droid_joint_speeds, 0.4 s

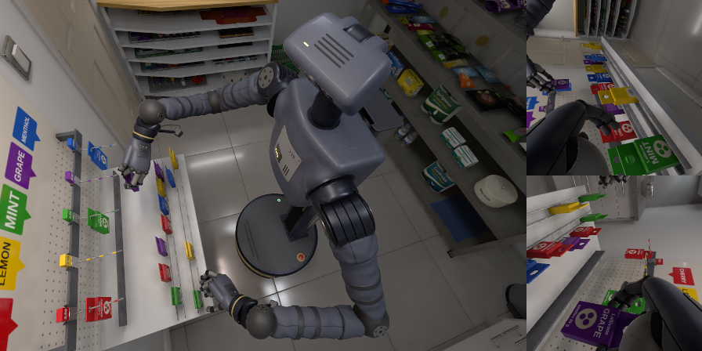R joints 35 35 -25 113 59 -69 -64, 578 -142 244, 71 0 -71, 0 100 -1, 47, tips 15 15 124, 24 78 125, 6 78 125, -11 43 56, -22 41 51. L joints -19 45 8 126 75 -53 -94, 428 259 119, 71 -2 -71, 2 100 0, 62, tips 15 -8 124, 24 -85 125, 6 -86 126, -10 -41 66, -22 -39 59. Torso joints 740. Base. Camera 346 311 948, -23 -42 -88, -94 31 9

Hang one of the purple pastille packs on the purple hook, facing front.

[0.04, -0.05, -0.03, -0.16, 0.00, 0.08, -0.11, 0.66, 0.000, 0.000, 0.000, 0.000, 0.000, 0.000, 0.000, 0.000, 0.000, 0.000, 0.000, 0.000, 0.000, 0.000, 0.000, 0.19, -0.10, -0.24, -0.29, -0.06, 0.10, -0.15, 0.35, 0.000, 0.000, 0.000, 0.000, 0.000, 0.000, 0.000, 0.000, 0.000, 0.000, 0.000, 0.000, 0.000, 0.000, 0.000, 0.000, 0.000, 0.000, 0.000]
